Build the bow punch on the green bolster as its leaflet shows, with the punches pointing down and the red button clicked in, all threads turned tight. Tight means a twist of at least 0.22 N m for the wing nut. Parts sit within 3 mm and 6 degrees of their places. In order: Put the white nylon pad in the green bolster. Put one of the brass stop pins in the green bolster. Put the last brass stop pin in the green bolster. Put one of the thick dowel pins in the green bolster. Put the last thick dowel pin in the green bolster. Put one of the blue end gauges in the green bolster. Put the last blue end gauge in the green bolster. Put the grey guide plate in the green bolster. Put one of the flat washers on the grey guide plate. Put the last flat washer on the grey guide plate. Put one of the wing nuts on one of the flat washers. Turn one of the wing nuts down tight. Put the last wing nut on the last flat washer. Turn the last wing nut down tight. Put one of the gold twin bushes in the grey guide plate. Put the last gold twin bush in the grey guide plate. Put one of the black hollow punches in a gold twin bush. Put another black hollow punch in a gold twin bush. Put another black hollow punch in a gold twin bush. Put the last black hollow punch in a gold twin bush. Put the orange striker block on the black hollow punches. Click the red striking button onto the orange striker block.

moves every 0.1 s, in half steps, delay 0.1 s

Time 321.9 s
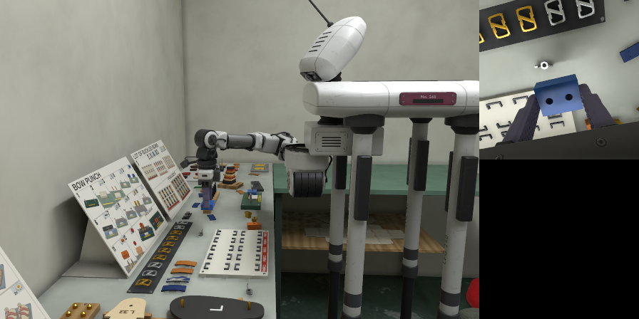C511 R474602583500600501506499600053e546558636

B490476499
B488471500
B486467499
B484464499
B483461499
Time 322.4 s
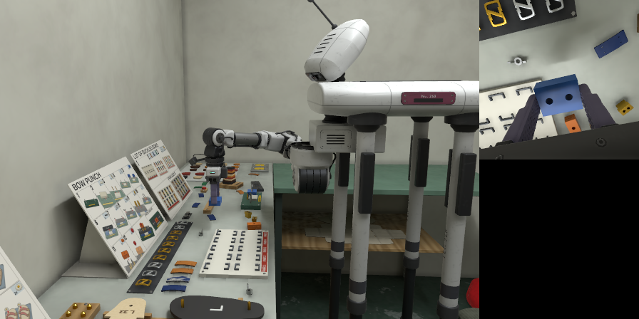C511 R481602599500600501506499600053e554558652

B482459499
B482457499
B481455499
B481454499
B481454499
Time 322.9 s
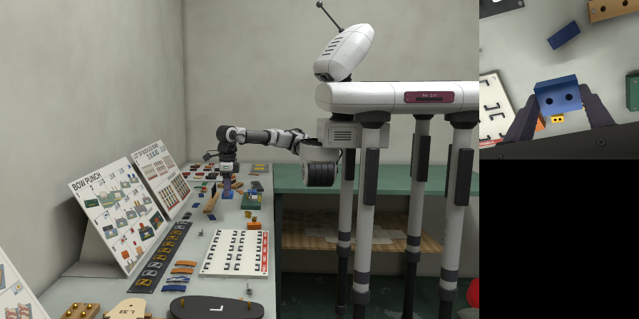C511 R492602620500600501506499600053e566558674

B481455499
B481457499
B482458499
B483460499
B484463499
